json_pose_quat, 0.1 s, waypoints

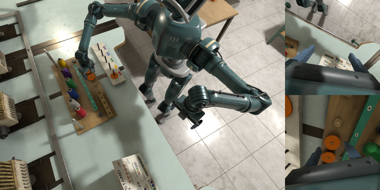R 480 -353 61, 0 0 -100, 97 26 0, 75. L 362 359 385, 0 0 -100, 0 100 0, 110. Base. Camera 673 399 1068, -33 -32 -89, -74 68 3
{"right": {"position": [0.480, -0.353, 0.061], "rotation": [0.003, 0.609, 0.793, -0.001], "gripper": 0.075}, "left": {"position": [0.362, 0.359, 0.385], "rotation": [0.000, 0.000, -1.000, 0.001], "gripper": 0.110}, "base": [0.000, 0.000, 0.000]}

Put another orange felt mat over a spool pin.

{"right": {"position": [0.479, -0.354, 0.037], "rotation": [-0.003, 0.609, 0.793, 0.001]}, "base": [0.000, 0.001, 0.000]}
